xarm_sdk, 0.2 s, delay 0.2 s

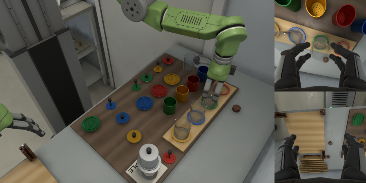R 344 -304 214, 0 0 -100, 0 100 0, 126, tips 18 -74 147, 18 74 147, -18 74 147, -18 -74 147. L 579 315 94, 0 0 -100, -28 96 0, 55, tips 19 35 147, 18 -35 147, -18 -35 147, -18 35 147. Base. Camera 786 -260 702, -50 46 -73, 72 70 -5
right.set_servo_cartesian([343.7, -304.2, 214.1, 180.0, -0.1, 180.0])
right.set_gripper_position(850)
right.move_thumb(18.4, -73.8, 146.7)
right.move_index(18.4, 73.7, 146.7)
right.move_middle(-18.4, 73.7, 146.7)
right.move_ring(-18.4, -73.7, 146.7)
left.set_servo_cartesian([579.3, 314.7, 93.8, -180.0, 0.0, -163.7])
left.set_gripper_position(369)
left.move_thumb(18.9, 35.4, 146.8)
left.move_index(18.4, -35.3, 146.5)
left.move_middle(-18.4, -35.5, 146.7)
left.move_ring(-18.4, 35.5, 147.0)
base.move(0.0, 0.0, 0.0)

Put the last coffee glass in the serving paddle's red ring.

right.set_servo_cartesian([343.6, -304.1, 214.2, 180.0, -0.1, 180.0])
left.set_servo_cartesian([552.4, 333.7, 145.3, -180.0, 0.0, -163.7])
left.set_gripper_position(365)
left.move_thumb(18.9, 35.4, 146.9)
left.move_index(18.4, -35.2, 146.6)
left.move_middle(-18.4, -35.3, 146.8)
left.move_ring(-18.4, 35.3, 147.0)
base.move(0.1, 0.0, 0.0)
